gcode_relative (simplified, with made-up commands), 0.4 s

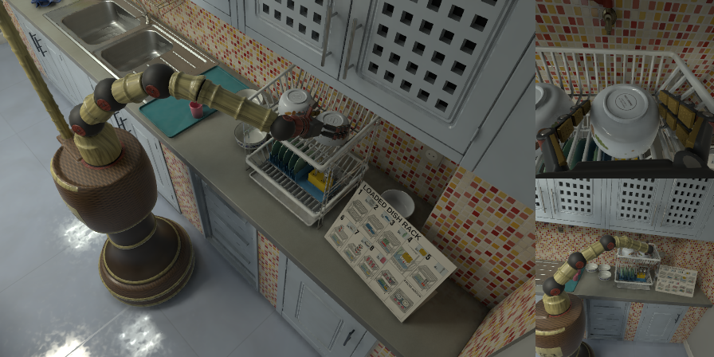R 662 -690 392, 89 -8 -45, -4 -99 9, 128. Base. Camera -260 -1282 1424, 43 44 -79, 71 -70 0

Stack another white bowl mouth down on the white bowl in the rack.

G91 G1 X0.6 Y-0.3 Z27.6 A0.0 B0.0 C0.0 S116.0
